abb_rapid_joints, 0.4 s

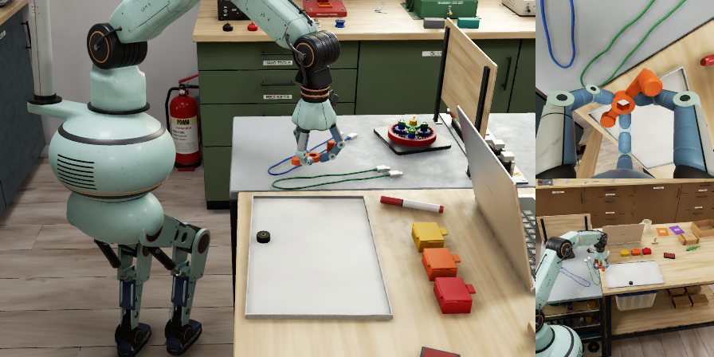R joints 106 50 68 9 64 17, -186 -612 962, 0 0 -100, -60 -80 0, 26, tips 0 -24 132, 18 11 132, -15 9 132. Torso joints 262. Base. Camera -1395 -1041 1621, 80 36 -48, 41 -91 0
MoveAbsJ [105.5,49.9,68.2,9.0,64.2,17.4], vmax, fine, tool0;
g_MoveTo 25.7;
Set_thumb [0.0,-24.4,132.5];
Set_index [18.0,11.3,132.3];
Set_middle [-14.5,8.8,131.9];
Set_torso [262.1];
Set_base [0.0,0.0,0.0];

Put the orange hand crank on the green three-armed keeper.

MoveAbsJ [105.8,50.3,67.7,9.0,64.4,17.1], vmax, fine, tool0;
g_MoveTo 11.1;
Set_thumb [0.0,-18.7,129.7];
Set_index [12.0,6.3,128.2];
Set_middle [-9.6,5.8,128.8];
Set_base [82.6,26.6,-0.1];
